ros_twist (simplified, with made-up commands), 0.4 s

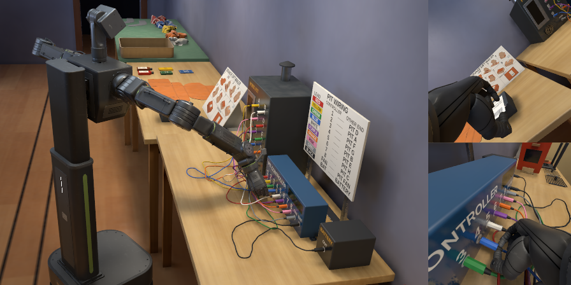R 360 -726 35, 52 -9 -85, -49 -84 -21, 0, tips 15 30 90, 16 47 91, 6 38 54, -8 34 49, -18 34 44. L 401 299 161, 30 -17 -94, -81 47 -34, 13, tips 14 -21 90, 14 -58 91, 5 -36 62, -8 -34 56, -18 -33 50. Base. Camera -935 -1723 994, 64 65 -42, 73 -68 5

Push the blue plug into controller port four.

right_twist: {linear: {x: 0.003, y: -0.002, z: 0.001}, angular: {x: 0.06, y: -0.05, z: 0.00}}
right_gripper: {position: 0.000}
right_thumb: {thumb_x: 0.003, thumb_y: 0.022, thumb_z: -0.012}
right_index: {index_x: 0.002, index_y: -0.017, index_z: -0.012}
right_middle: {middle_x: 0.000, middle_y: 0.000, middle_z: 0.000}
right_ring: {ring_x: 0.000, ring_y: 0.003, ring_z: -0.003}
right_little: {little_x: 0.000, little_y: 0.000, little_z: 0.000}
left_twist: {linear: {x: 0.000, y: 0.000, z: 0.000}, angular: {x: 0.00, y: 0.00, z: 0.00}}
left_gripper: {position: 0.014}
left_thumb: {thumb_x: 0.000, thumb_y: 0.000, thumb_z: 0.000}
left_index: {index_x: 0.000, index_y: 0.000, index_z: 0.000}
left_middle: {middle_x: 0.000, middle_y: 0.000, middle_z: 0.000}
left_ring: {ring_x: 0.000, ring_y: 0.000, ring_z: 0.000}
left_little: {little_x: 0.000, little_y: 0.000, little_z: 0.000}
cmd_vel: {linear: {x: 0.000, y: 0.000}, angular: {z: 0.000}}
